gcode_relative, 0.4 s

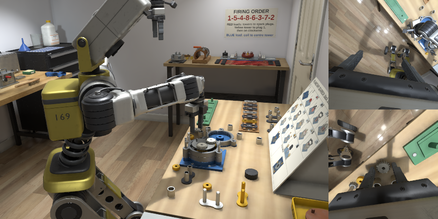R 458 141 839, 0 0 -100, 83 55 0, 48. L 339 340 1229, 0 0 -100, 0 -100 0, 110. Base. Camera 54 -972 1366, 21 91 -35, 97 -24 -3

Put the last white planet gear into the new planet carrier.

T1 G91 G1 X-0.2 Y0.1 Z-3.2 A0.0 B0.0 C0.0 S41.9
